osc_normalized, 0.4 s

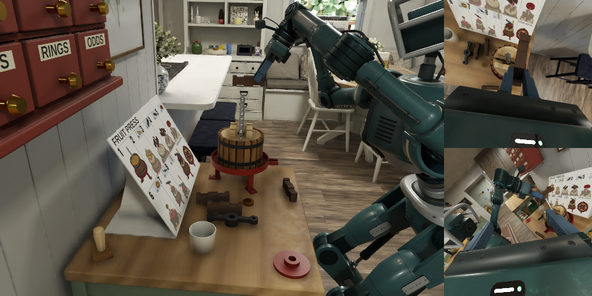R 325 -323 446, 30 95 -7, 86 -30 -41, 110. L 490 -73 347, 50 2 -87, 3 -100 0, 19. Base. Camera 520 965 550, 7 -92 -40, -100 -8 2

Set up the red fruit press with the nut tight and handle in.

[0.000, 0.000, 0.000, 0.000, 0.000, 0.000, -1.00, 0.078, -0.049, -0.497, 0.000, 0.001, -0.055, 0.99, 0.000, 0.000, 0.000]
